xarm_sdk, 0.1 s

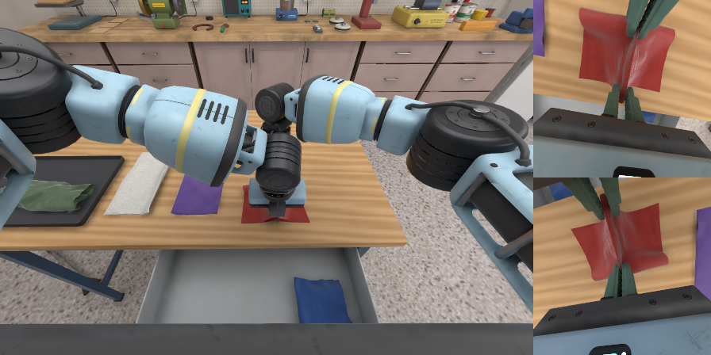R 538 -22 929, -20 0 -98, 0 100 -1, 4. L 443 -23 923, 20 -1 -98, -1 -100 1, 12. Base. Head 0 49. Camera 170 0 1356, 66 0 -75, 0 -100 0
right.set_servo_cartesian([537.7, -22.2, 928.6, -179.7, -11.6, 179.8])
right.set_gripper_position(28)
left.set_servo_cartesian([443.1, -22.5, 922.9, 179.5, -11.3, -0.6])
left.set_gripper_position(91)
base.move(0.0, 0.0, 0.0)
head.move(-0.1, 48.7)

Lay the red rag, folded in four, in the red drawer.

right.set_servo_cartesian([537.7, -22.2, 948.3, -179.7, -11.6, 179.7])
right.set_gripper_position(0)
left.set_servo_cartesian([442.1, -22.0, 942.1, 179.6, -11.2, -0.6])
left.set_gripper_position(52)
base.move(0.0, -0.2, 0.0)
